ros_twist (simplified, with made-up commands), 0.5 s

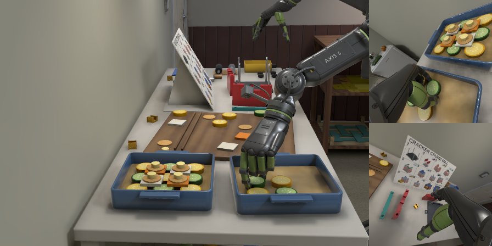R 420 70 1117, 0 0 -100, 100 0 0, 96, tips 15 -12 123, 21 106 124, 4 106 125, -13 107 122, -28 104 102. L 212 798 913, 0 -1 -100, -24 -97 0, 27, tips 16 -18 124, 15 -75 125, 6 -44 64, -10 -42 58, -22 -41 52. Base. Camera -110 1729 1367, 45 -84 -31, -88 -47 -2

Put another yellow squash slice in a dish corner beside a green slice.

right_twist: {linear: {x: 0.000, y: 0.000, z: 0.000}, angular: {x: 0.00, y: 0.00, z: 0.00}}
right_gripper: {position: 0.096}
right_thumb: {thumb_x: 0.000, thumb_y: 0.000, thumb_z: 0.000}
right_index: {index_x: 0.000, index_y: 0.000, index_z: 0.000}
right_middle: {middle_x: 0.000, middle_y: 0.000, middle_z: 0.000}
right_ring: {ring_x: 0.000, ring_y: 0.000, ring_z: 0.000}
right_little: {little_x: 0.000, little_y: 0.000, little_z: 0.000}
left_twist: {linear: {x: 0.009, y: -0.012, z: 0.063}, angular: {x: 0.00, y: 0.00, z: 0.00}}
left_gripper: {position: 0.033}
left_thumb: {thumb_x: 0.000, thumb_y: 0.008, thumb_z: 0.000}
left_index: {index_x: 0.000, index_y: -0.011, index_z: 0.000}
left_middle: {middle_x: 0.000, middle_y: 0.002, middle_z: 0.010}
left_ring: {ring_x: 0.000, ring_y: 0.000, ring_z: 0.006}
left_little: {little_x: -0.001, little_y: 0.001, little_z: 0.008}
cmd_vel: {linear: {x: 0.000, y: 0.000}, angular: {z: 0.000}}
